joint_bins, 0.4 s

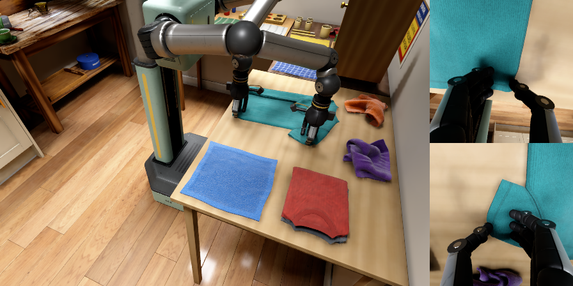R joints 107 14 -127 63 -67 29 45, 662 -174 819, -1 0 -100, -9 100 0, 29, tips 0 -24 145, 23 23 147, 0 22 147, -23 22 147. L joints 111 -11 -107 103 -65 16 -60, 355 -128 819, -1 0 -100, 8 -100 0, 27, tips 0 23 145, 23 -21 147, 0 -22 147, -23 -22 146. Torso joints 605. Base. Camera 614 -1000 1508, -28 66 -70, 92 39 1

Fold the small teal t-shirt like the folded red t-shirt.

128 127 129 128 128 127 130 29 128 131 128 128 123 128 128 124 128 128 124 128 128 131 128 131 128 127 128 26 128 124 128 128 132 128 128 131 128 128 131 128 128 128 128 128
